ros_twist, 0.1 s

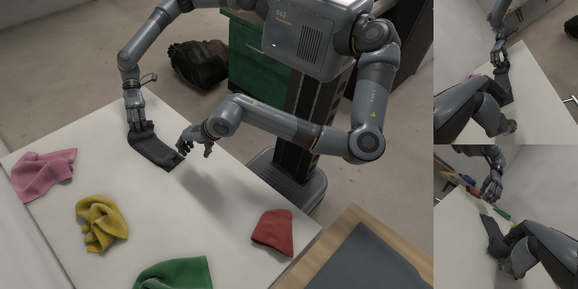R 550 -320 146, 25 40 -88, 49 73 47, 24, tips 17 31 122, 26 70 123, 6 73 123, -15 70 121. L 520 -48 202, 0 -1 -100, -28 96 -1, 43, tips 17 -17 124, 26 -76 125, 6 -77 125, -15 -77 121. Base. Camera 941 459 953, -48 -47 -74, -71 71 0

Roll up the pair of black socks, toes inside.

right_twist: {linear: {x: -0.001, y: -0.004, z: -0.003}, angular: {x: 0.11, y: -0.10, z: 0.00}}
right_gripper: {position: 0.020}
right_thumb: {thumb_x: 0.000, thumb_y: 0.014, thumb_z: 0.002}
right_index: {index_x: 0.000, index_y: 0.000, index_z: 0.000}
right_middle: {middle_x: 0.000, middle_y: 0.000, middle_z: 0.000}
right_ring: {ring_x: 0.000, ring_y: 0.000, ring_z: 0.000}
left_twist: {linear: {x: 0.000, y: 0.000, z: 0.000}, angular: {x: 0.00, y: 0.00, z: 0.00}}
left_gripper: {position: 0.043}
left_thumb: {thumb_x: 0.000, thumb_y: 0.000, thumb_z: 0.000}
left_index: {index_x: 0.000, index_y: 0.000, index_z: 0.000}
left_middle: {middle_x: 0.000, middle_y: 0.000, middle_z: 0.000}
left_ring: {ring_x: 0.000, ring_y: 0.000, ring_z: 0.000}
cmd_vel: {linear: {x: 0.000, y: 0.000}, angular: {z: 0.00}}
